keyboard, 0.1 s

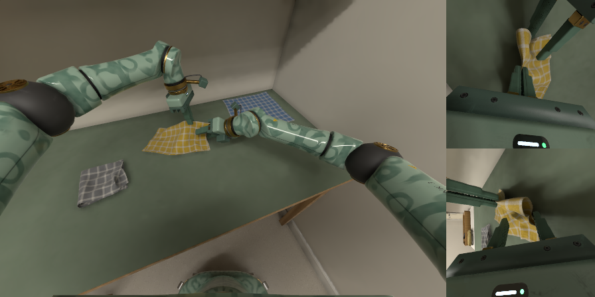R -73 405 413, -77 54 33, 64 68 37, 49. L -125 366 445, 15 99 -4, -16 -1 -99, 2. Base. Head 0 50. Camera 1254, 0 77 64, 100 0 0

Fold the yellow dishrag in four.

L> x2
